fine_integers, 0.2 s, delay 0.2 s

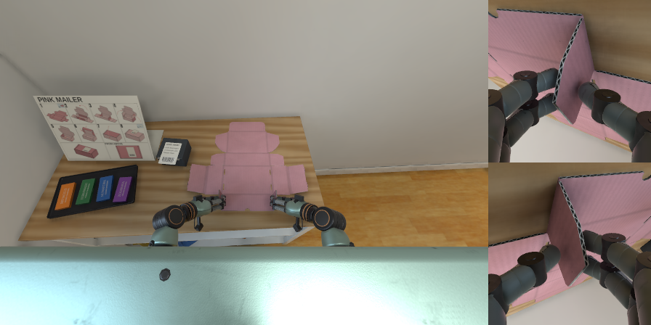R 363 -132 55, 51 50 -70, -29 87 40, 14, tips 0 -16 145, 12 15 147, -12 15 147. L 364 102 55, 51 -50 -70, 30 86 -40, 13, tips 0 16 146, 12 -15 146, -12 -15 146. Base. Head 0 60. Camera 117 0 770, 50 0 -86, 0 -100 0
36283,-13234,5474,-2076,24396,6489,1381,0,-1617,14521,1151,1493,14695,-1151,1455,14700,36437,10227,5493,2271,24393,-6548,1327,0,1568,14556,1152,-1469,14643,-1151,-1469,14643,0,0,0,7,10416

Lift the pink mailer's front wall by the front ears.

36502,-13057,5377,-2076,24446,6460,0,0,-834,14569,1152,558,14697,-1151,502,14699,36700,10106,5340,2272,24397,-6547,0,0,770,14554,1151,-693,14644,-1152,-694,14644,-1,8,-1,15,10417
